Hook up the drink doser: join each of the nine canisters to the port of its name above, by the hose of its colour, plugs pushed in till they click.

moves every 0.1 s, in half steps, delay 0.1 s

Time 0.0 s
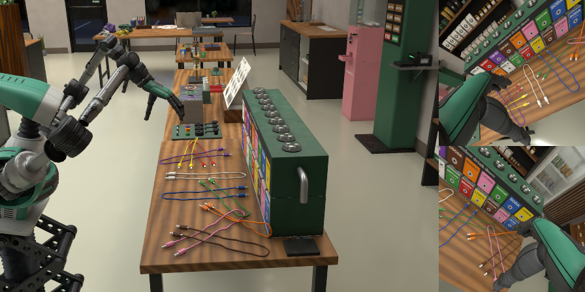C521 R452617628499600500599501511096t515488623i521606624m504606625r487607622l472604602e393608558 L415615720499600500401499489096t515512623i521394624m504394625r487393622l472396602e338623751

hold
R497490500 L497492500e510502500
R496474499e497484503 L496474499e523500501
R493454499500500497500e495470506 L494456498500500497500e531490497
R494444498e492462509 L494444498e536482494
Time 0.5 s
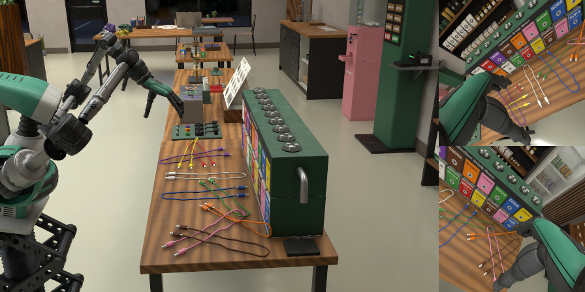C521 R452612628500600500599500510096t515488623i521606624m504606625r487607622l472604602e393605559 L414610720500600500401500489096t515512623i521394624m504394625r487393622l472396602e342622751

R496448499e492460509 L496450499e536480491
R502452501e492458509 L502454501e533476488
R506464502e492458506 L506462502500500503500e527478489
R507478501500500503500e494466501 L507476501e523486491
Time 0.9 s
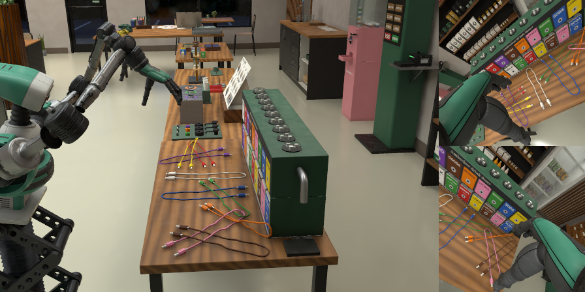C521 R451601628500600500599500511096t515488623i521606624m504606625r487607622l472604602e391596561 L414600720500600500401500489096t515512623i521394624m504394625r487393622l472396602e348618749

R506496499e500486500 L506494499e518500494
hold
R503506500
hold
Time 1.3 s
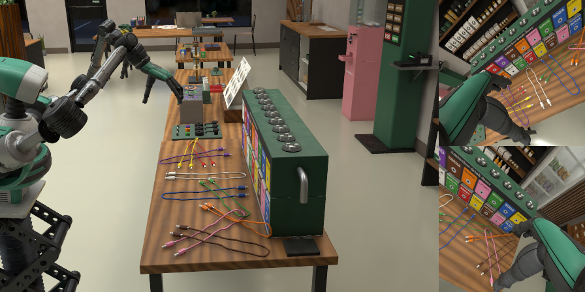C521 R452602628499600500599501510096t515488623i521606624m504606625r487607622l472604602e391595561 L415600720499600500401499489096t515512623i521394624m504394625r487393622l472396602e350618748

hold
hold
Lm500503500
Li498500500m500520498r500513502l500503502
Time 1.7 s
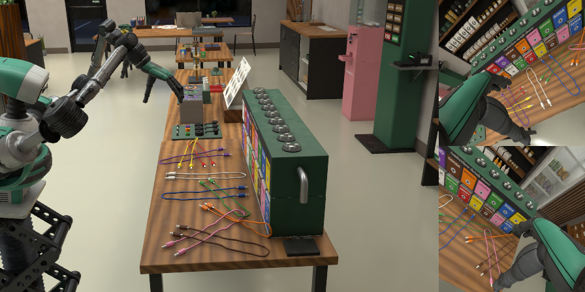C521 R452601628499600500599501510096t515488623i521606624m504606625r487607622l472604602e391595561 L414599720500600500401500489096t515512623i521394624m504395625r487393622l472396602e351618748

Li496500500m500547483r500546492l502524507
Li495500500m502557459r502562468l506556494
Li496500500m502541454r503552450l507562465
Lm502517466r502523453l505539452
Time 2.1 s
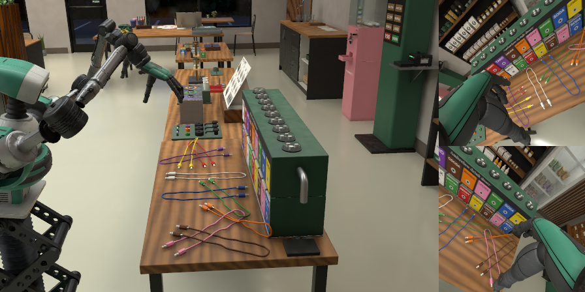C521 R452601628499600500599501510096t515488623i521606624m504606625r487607622l472604602e391595561 L415600720500600500401500489073t515512623i516395624m505453590r489455594l477450598e351618748

Lr501505474l501511465
Lm500501495l500498486
R498500499 Lr500499497l501500496
R486502486 Lm500500499r500500498
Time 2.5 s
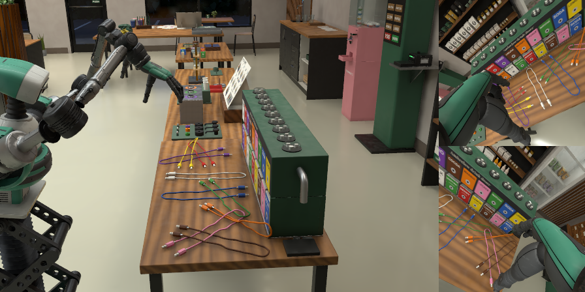C521 R452601628499600500599501510096t515488623i521606624m504606625r487607622l472604602e391595561 L415599720500600500401500489072t515512623i515395624m506457575r490460567l478461562e351618748

R467506468500502500500 Ll500500498
R458522441500506500500
R460542420500506500500 Ll500500499
R468562404500506500500
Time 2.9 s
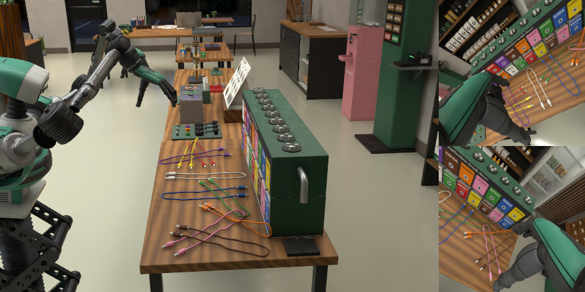C521 R445606618500600500600500508096t515488623i521606624m504606625r487607622l472604602e389598548 L414599720500600500401500489072t515512623i515395624m506456574r490460566l478461560e351618748

R476572397500506500500
R482578397499508502500
R483580398499508502500
R486580400499506502500
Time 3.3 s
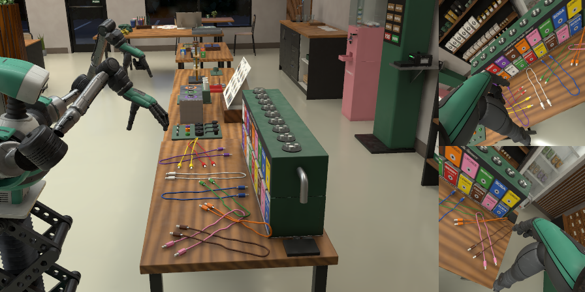C521 R440623595500600500600500502096t515488623i521606624m504606625r487607622l472604602e382610527 L415599720500600500401500489072t515512623i515395624m506456574r490460566l479461560e351618748

R486580400500506500500
R489582400500506500500
R492582400499506502500
R494580404499506502500
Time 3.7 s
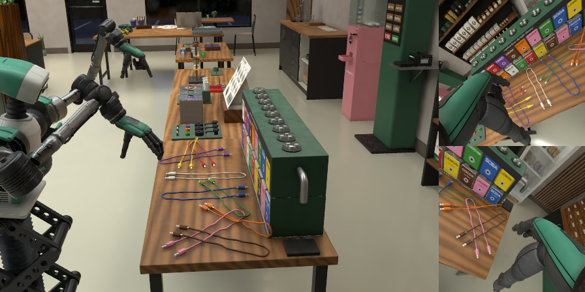C521 R438638577500600500600500499096t515488623i521606624m504606625r487607622l472604602e368621512 L415599719500600500401500489072t515512623i515395624m506456574r490460566l479461560e351618748

R494578407500508500500
R494570420500508500500
R497558432500506500500
R499536457
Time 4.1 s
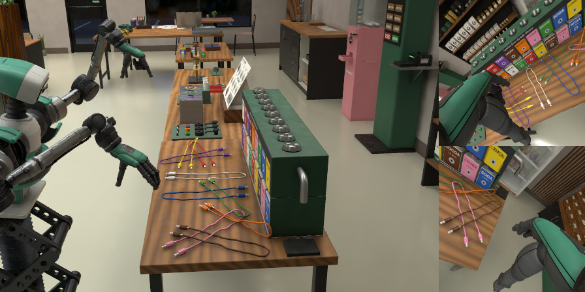C521 R437652560500600500600500494096t515488623i521606624m504606625r487607622l472604602e354628504 L414599719500600500401500489072t515512623i515395624m506456574r490460566l479461560e351618748

R500516482
hold
hold
hold
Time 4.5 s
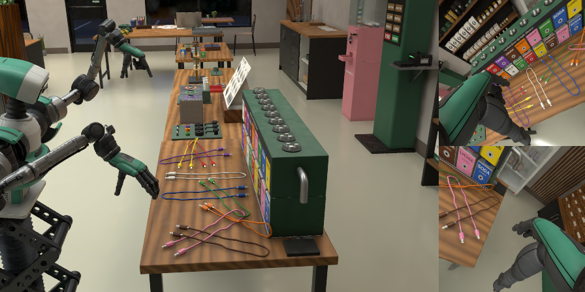C521 R437654558500600500600500493096t515488623i521606624m504606625r487607622l472604602e351629504 L415599720500600500401500489072t515512623i515395624m506456574r490460566l479461560e351618748

hold
R498498499
B502500500
B507501499
L502500501 B514502498
B520503498
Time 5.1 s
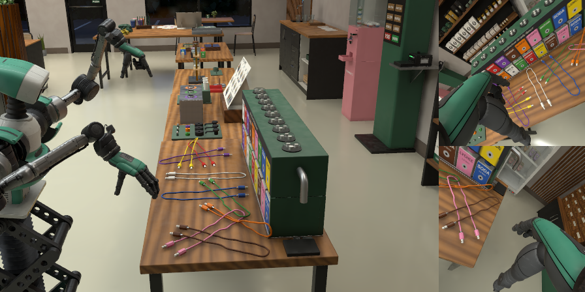C521 R438654558500600500600500493096t515488623i521606624m504606625r487607622l472604602e353629504 L416599720500600500401500489072t515512623i515395624m506456574r490460566l479461560e353618748

B526503497
B531504497
B536505496
B539506496
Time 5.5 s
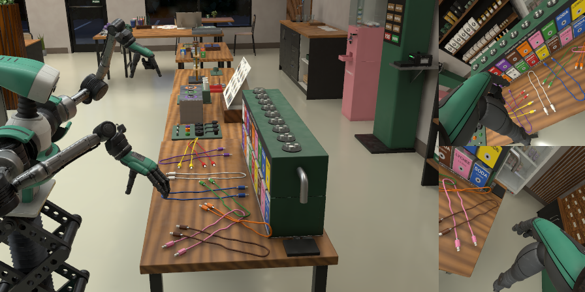C521 R448654560500600500600500492096t515488623i521606624m504606625r487607622l472604602e364629507 L428599721500600500400500490072t515512623i515395624m506456574r490460566l479461560e366618751

B542505495
B543505495
B544505495
B543506495
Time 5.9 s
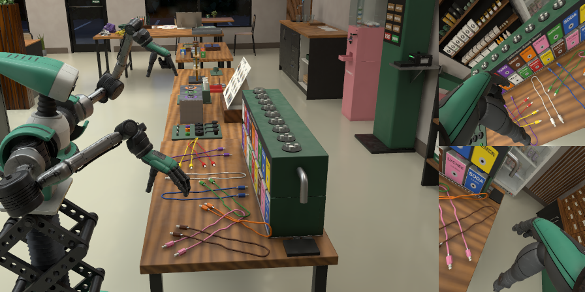C521 R464654562500600500600500491096t515488623i521606624m504606625r487607622l472604602e379629510 L446599724500600500400500491072t515512623i515395624m506456574r490460566l479461560e385618754

B541506495
B538505495
B534504496
B529504497
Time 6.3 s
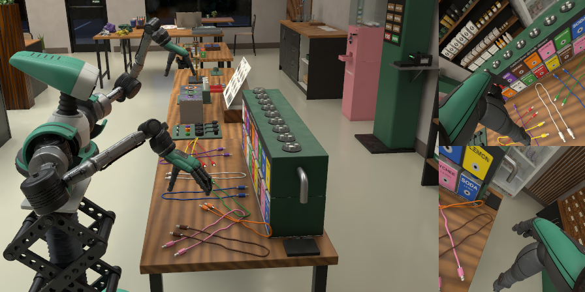C521 R479654564500600500599500490096t515488623i521606624m504606625r487607622l472604602e393629513 L463600726499600500400499493072t515512623i515395624m506456574r490460566l479461560e402618756

B523503497
B517502498
B511501499
hold
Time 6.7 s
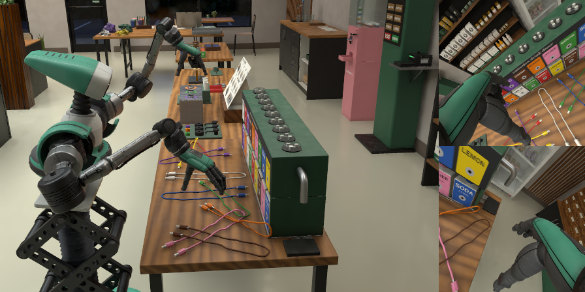C521 R488654564500600500599500489096t515488623i521606624m504606625r487607622l472604602e400629514 L473600727499600500400499494072t515512623i515395624m506456574r490460566l479461560e410618758

hold
hold
hold
hold
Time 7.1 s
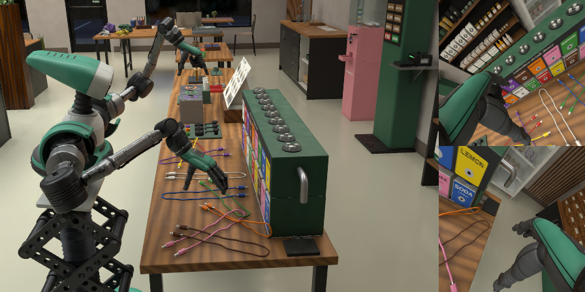C521 R488654564500600500599500489096t515488623i521606624m504606625r487607622l472604602e400629514 L473599727500600500400500494072t515512623i515395624m506456574r490460566l479461560e410618758

hold
hold
hold
L497500500500502500500i500503501
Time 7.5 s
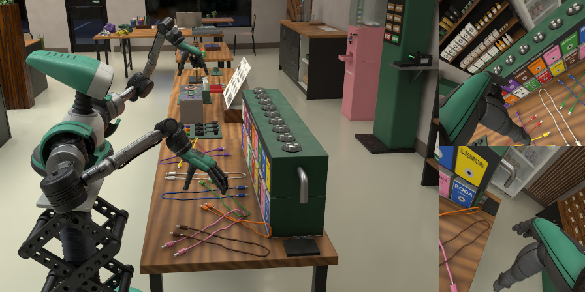C521 R488654564500600500599500489096t515488623i521606624m504606625r487607622l472604602e400629514 L473599727500600500400500494072t515512623i515395624m506456574r490460566l479461560e410618758

L496512499496514499500t500494501i500511501e480506512
L493530499490530500500t500489501i500516501e460516524
L489564501486548501500t500488501i500514500
L484594500483558502500t500487500i500512500
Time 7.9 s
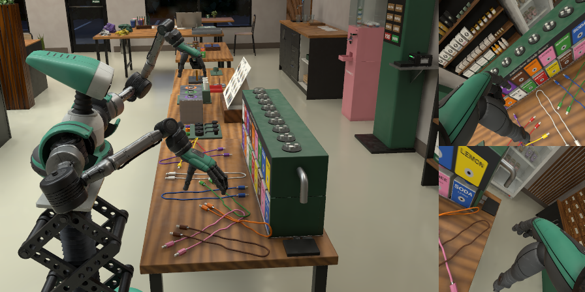C521 R488654564500600500599500489096t515488623i521606624m504606625r487607622l472604602e400629514 L472603726499600496400500507057t515504624i515408625m506456574r490460566l479461560e404622762

L483620499480562502500t500487500i500513500
L481630497481564505500t500487500i500513500
L483634496481562507500t500487500i500512500
L483634496482560509500t500489500i500512500
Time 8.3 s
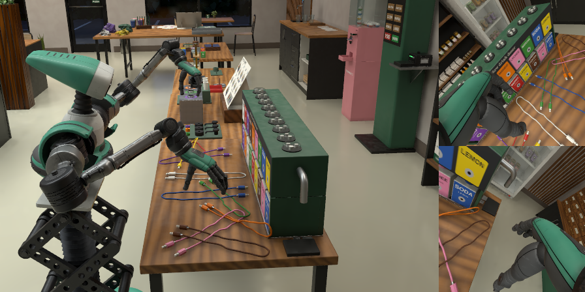C521 R488654564500600500599500489096t515488623i521606624m504606625r487607622l472604602e400629514 L468631725491598485415500553032t515488624i515425625m506456574r490460566l479461560e387630767

L484636497484558510500t500490500i500504500
L483636499487556510500t500491500i500504500
L483636499488556511500t500501500i500501500
L481636497490556512500t501490498i501515497m500500499r500499499l500500499
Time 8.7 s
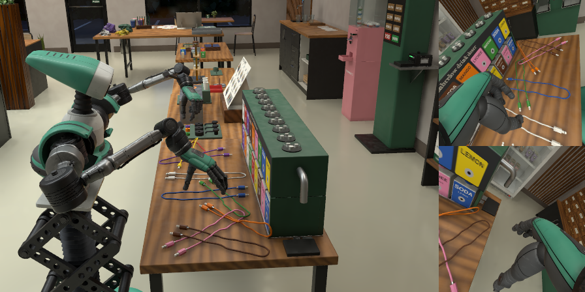C521 R488654564500600500599500489096t515488623i521606624m504606625r487607622l472604602e400629514 L464658725477595481442502582019t515477624i516431625m506456574r490460566l479461560e384634768

L481636497491554514500t500499500i500501500m501500500r500499500l501500500
L480634499493554515500t500496500i499500500m500500501
L476630501494552513500t500496500i500502500m500500501e551540485
L475624502497550513500t502477493i503522492m500500497r500500498l500500498e548538483
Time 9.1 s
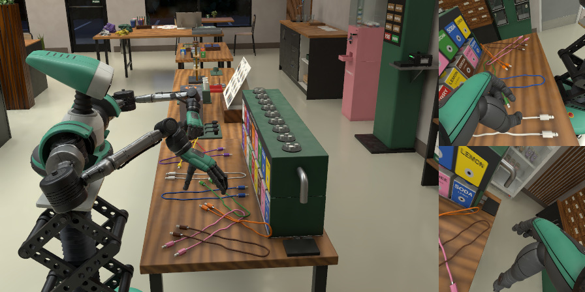C521 R488654564500600500599500489096t515488623i521606624m504606625r487607622l472604602e400629514 L459682725462592486472503596014t515475624i515434625m506456575r490459566l479461560e393642766

L476604506498540512500t500498500i500501500m500500499r500501500l499500500e537532484
L478582508498530509500t499504501i499492502r500500501
L485546506m500500502l500500501
L493516502502506501500
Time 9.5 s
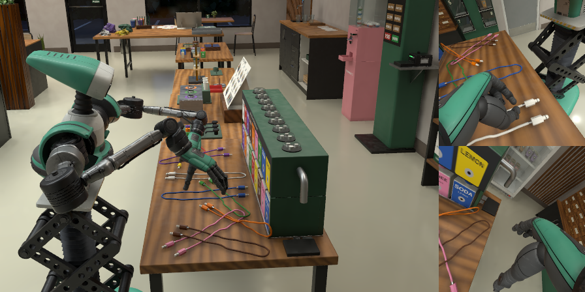C521 R488654564500600500599500489096t515488623i521606624m504606625r487607622l472604602e400629514 L454702726453588495497504600007t515469624i516437625m506456574r490460566l478461559e399648763

L499500502
hold
hold
L480516509
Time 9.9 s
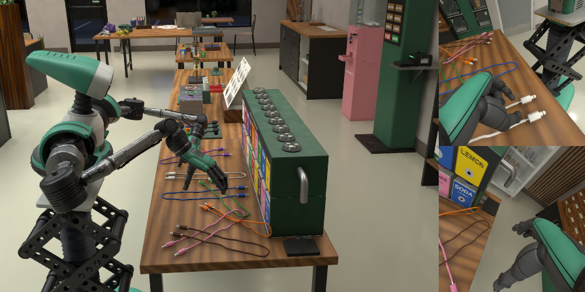C521 R488654564500600500599500489096t515488623i521606624m504606625r487607622l472604602e400629514 L454703727453588496498503600012t515473624i515434625m507456575r490460566l479461560e399648763

L462534518
L457550521501502498500
L466554519
L481550510
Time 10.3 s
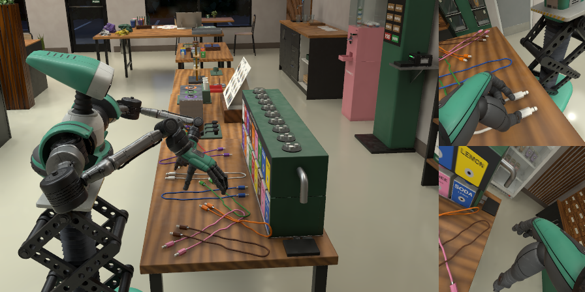C521 R488654564500600500599500489096t515488623i521606624m504606625r487607622l472604602e400629514 L447710730453588497499503600013t515473624i515434625m507456575r490460566l479461560e394648765

L493540502
L498528499
L500520500
L497518500t498498500i500502500
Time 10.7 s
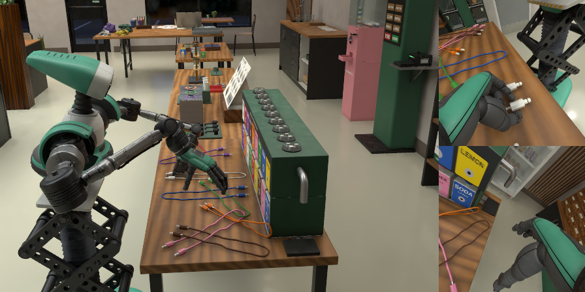C521 R488654564500600500599500489096t515488623i521606624m504606625r487607622l472604602e400629514 L446716731454589497499503600012t517472624i515434625m507456575r490460566l479461560e394649764

Lt497497500i500504500
L494518501497500500500
Li500505500
L494518501t497496500i500506500
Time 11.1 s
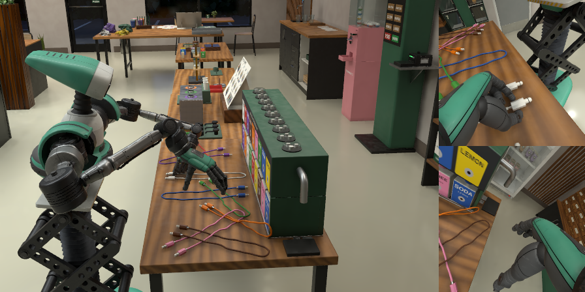C521 R488654564500600500599500489096t515488623i521606624m504606625r487607622l472604602e400629514 L446716731454589497499503600012t518472624i516435626m507456575r490460566l479461560e394649764

Li500507499
Lt497501500i500508499
Li501508499
Li501505500
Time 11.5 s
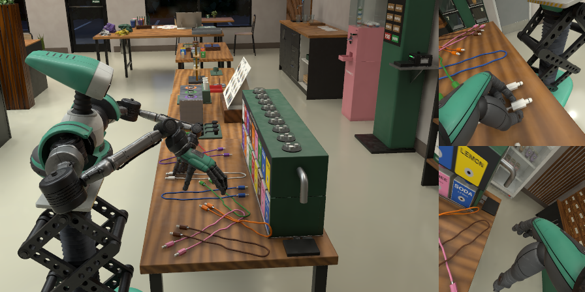C521 R488654564500600500599500489096t515488623i521606624m504606625r487607622l472604602e400629514 L446716731454589497499503600009t519473624i516441626m507456575r490460566l479461560e394649764

Li501506500
Li500506500
Li500506499
Lt497488497i502512495m500500498r500500498l500500499
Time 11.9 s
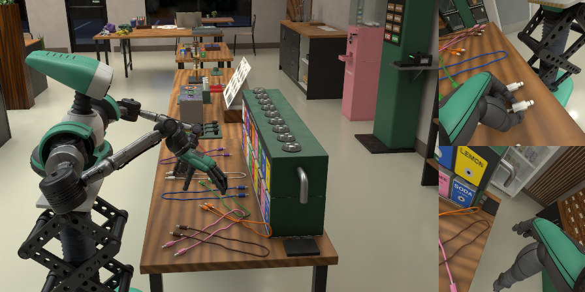C521 R488654564500600500599500489096t515488623i521606624m504606625r487607622l472604602e400629514 L446716730454589496499503600009t519474624i516445627m507456575r490460566l479461560e394649764

Lt499477493i505522489m500500497r500500497l501500497
Lt500469488i506529483
Lm500500497r500500497
Lt500470489m500500497r500500497l501500498
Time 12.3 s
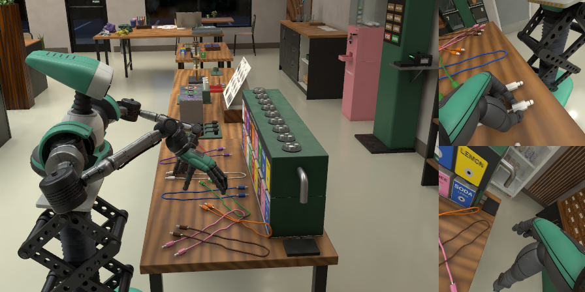C521 R488654564500600500599500489096t515488623i521606624m504606625r487607622l472604602e400629514 L446716731454589497499503600005t519472624i516447625m507456572r490460564l479461557e394649764

Lm500500497l501500498
Lm500500497r500500497l500500498
Lm500500497r500500497l500500498
hold
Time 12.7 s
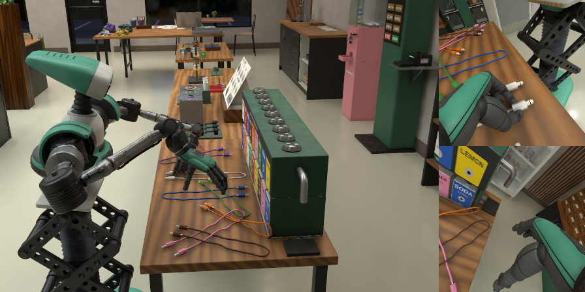C521 R488654564500600500599500489096t515488623i521606624m504606625r487607622l472604602e400629514 L446716731454589497499503600005t519472624i517447625m507456567r490460559l479461554e394649764

Lm500500497r500499497l500499498
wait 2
L496496505500490503500m500499498r499499499l500499499
L499476507500478503500
L511458512502462501500
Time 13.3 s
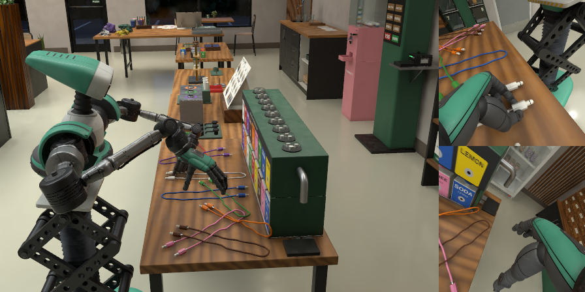C521 R488654564500600500599500489096t515488623i521606624m504606625r487607622l472604602e400629514 L446716731454588496495502600006t518472624i517447625m507456564r490459557l478459552e392648765

L521452515503450500500t499477493i504522490m500500499r500499499l500499499
L529456519503442503500t498486496i502514494m500500498
L535464521503440503500t499487497i502513495m500500499r500499499
L538472523503440503500r500499499
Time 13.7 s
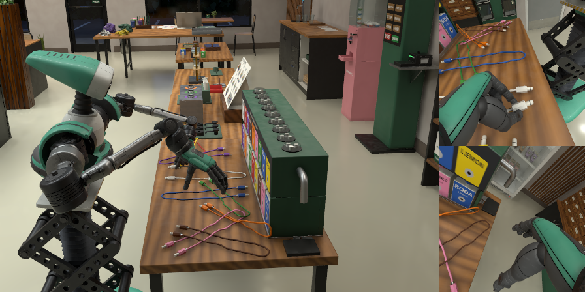C521 R488654564500600500599500489096t515488623i521606624m504606625r487607622l472604602e400629514 L452706734457588480456500590007t517472624i516446625m507455562r490458556l478458551e385642767

L538476523503438503500
L539478522502438504500t501483495i503517493
L541480523503438505500t501484496i503515494
L543484523503438505500t502481495i504518492
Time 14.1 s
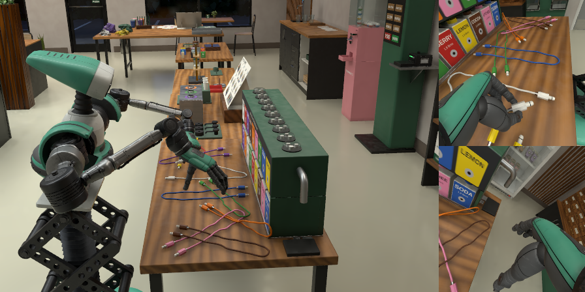C521 R488654564500600500599500489096t515488623i521606624m504606625r487607622l472604602e400629514 L459702738465588467426497567007t517472624i516446625m507455562r490457556l478458551e380636768

L543488523503438503500t502478493i504521490
L543490523502438504500t503476492i505524488
L542492522502440504500t503473490i506527486
L543494523502438504500t503475491i505525488
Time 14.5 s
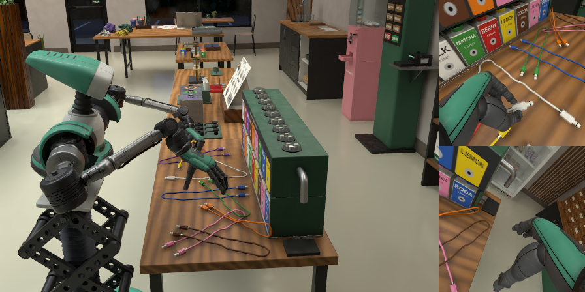C521 R488654564500600500599500489096t515488623i521606624m504606625r487607622l472604602e400629514 L468700742479588457405492530006t517472624i516446625m507455562r490457556l478458551e376633768

L545496521499438504500t503473490i506526486
L545496521499438504500t503470488i506529484
L546498523499438504500
L546500520499438504500
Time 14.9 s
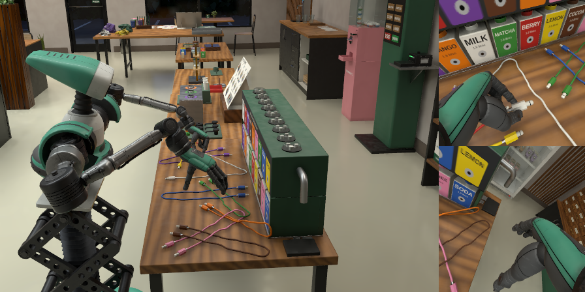C521 R488654564500600500599500489096t515488623i521606624m504606625r487607622l472604602e400629514 L478699746496587452401489488006t518471624i516446625m507455562r490457556l478458551e375632768

L546502520499438504500
L547502518499438504500
L549504520496436505500
L549506520497436503500
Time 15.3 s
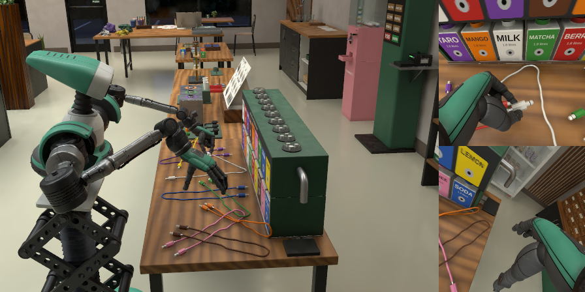C521 R488654564500600500599500489096t515488623i521606624m504606625r487607622l472604602e400629514 L488700750514587453415486449005t518471624i516446625m507455562r490457556l478458551e379635768

L549508520497436503500
L549510520497436503500e552536491
L552512519496436505500e561538486
L551512517496436502500
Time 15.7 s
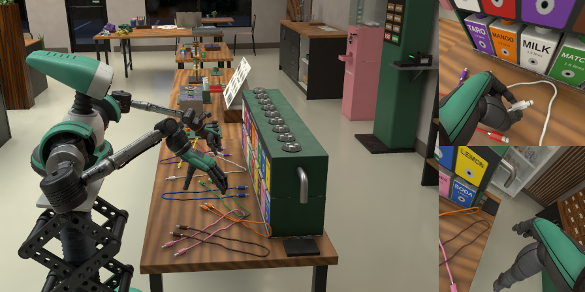C521 R488654564500600500599500489096t515488623i521606624m504606625r487607622l472604602e400629514 L499701754531587461445483418005t518471624i516446625m507455562r490457556l478458551e388643767

L550516515496436502500
L548520514496438502500
L548520511496442502500
L545522509497452500500
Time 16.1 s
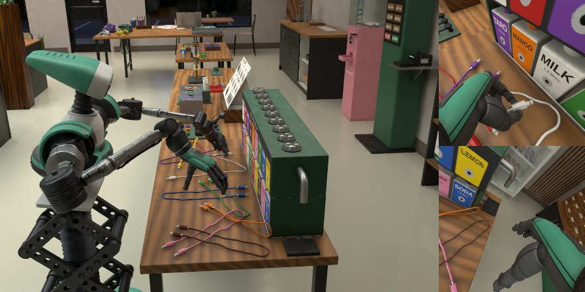C521 R488654564500600500599500489096t515488623i521606624m504606625r487607622l472604602e400629514 L510705758544586475485480403005t518471624i516446625m507455562r490457556l478458551e403652760

L540518505499464502500
L524512502500480500500t503474490i505526486
Lt502482495i503518492
Lt502488497i503513495
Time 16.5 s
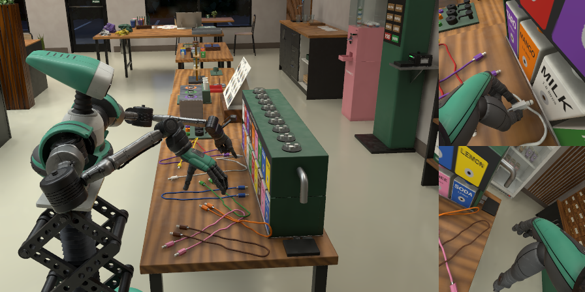C521 R488654564500600500599500489096t515488623i521606624m504606625r487607622l472604602e400629514 L517708759549586484506479402006t519471624i517446625m507455562r490457556l478458551e410655755

Li501514494
Li497515493
Lt502486496i499515494
Li501513495
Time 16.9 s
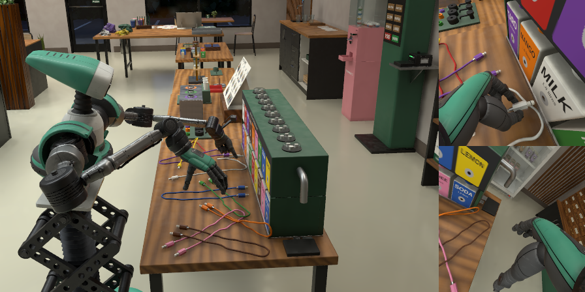C521 R488654564500600500599500489096t515488623i521606624m504606625r487607622l472604602e400629514 L516708759549586484505479402007t520473624i516447625m507455562r490457556l478458551e410655755

hold
hold
L507494498
L514490496
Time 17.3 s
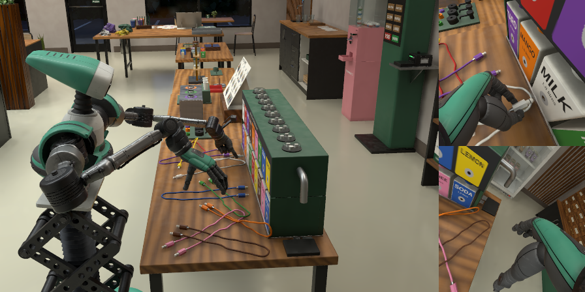C521 R488654564500600500599500489096t515488623i521606624m504606625r487607622l472604602e400629514 L516708759549586484505479402007t520472624i517446626m507455562r490457556l478458551e411655755

L521488494
L519492495
L517496498
L513498500
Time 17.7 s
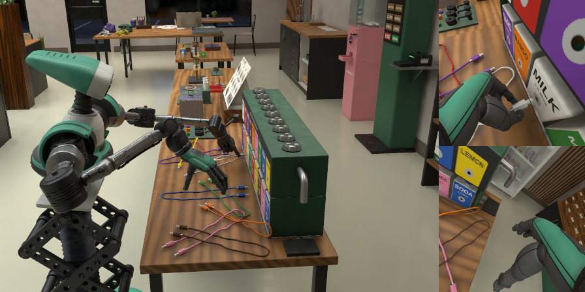C521 R488654564500600500599500489096t515488623i521606624m504606625r487607622l472604602e400629514 L520706758549586484506479402007t520472624i517446626m507455562r490457556l478458551e414656753

L510500500
L510498500
hold
hold
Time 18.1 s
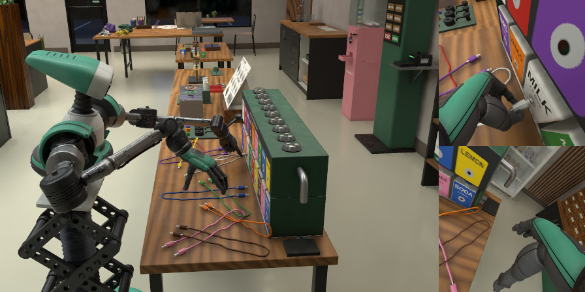C521 R488654564500600500599500489096t515488623i521606624m504606625r487607622l472604602e400629514 L522706758549586484505479402007t520472624i517446626m507455562r490457556l478458551e416656751

Lt500485496i502515494
Lt499486496i501514494
L500500500
L500500503500504500500t499485496i502515494
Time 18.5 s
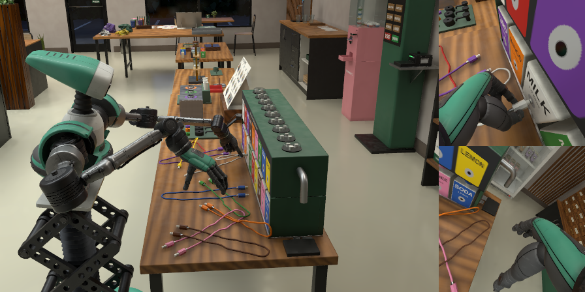C521 R488654564500600500599500489096t515488623i521606624m504606625r487607622l472604602e400629514 L523706758549586484505479402007t520472624i516446625m507455562r490457556l478458551e416656751

L502502507500512497500
L504500508500516497500
L506500505500514497500
L509500502501504498500t501483495i503517493
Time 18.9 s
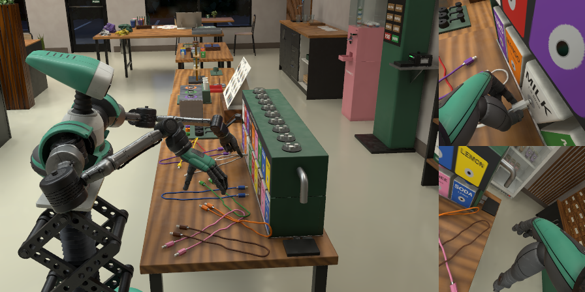C521 R488654564500600500599500489096t515488623i521606624m504606625r487607622l472604602e400629514 L523706759549585480498479402007t519472624i516446626m507455562r490457556l478458551e414656753

L511500499500496500500t502479493i504520490
L512498495499490502500t503476491i505524488e520494488
L515496494500488503500t504473490i506526486
L518496494502490501500t505470488i506529484
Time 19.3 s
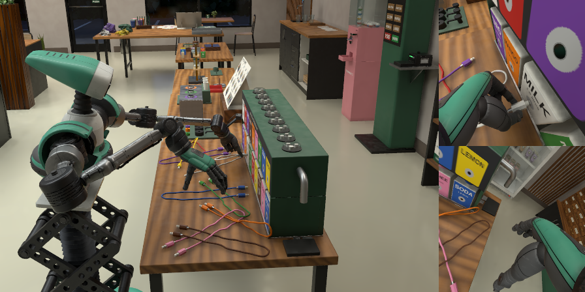C521 R488654564500600500599500489096t515488623i521606624m504606625r487607622l472604602e400629514 L524706759549586482501479402006t517471624i516446625m507455562r490457556l478458551e417655751

L517498496t504467486i507532481
L515496497
hold
L513498497498500499500t506468486
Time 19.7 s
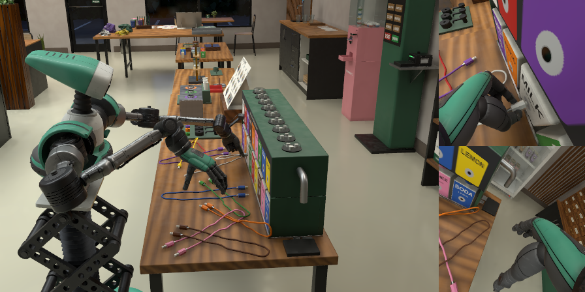C521 R487654564500600500599500489096t515488623i521606624m504606625r487607622l472604602e400629514 L525706759548586484504480402005t517471624i516446625m507455562r490457556l478458551e419655749

hold
hold
L504500498500500500500t505475491i505525487
L499500502500498500500t502491498i502509497
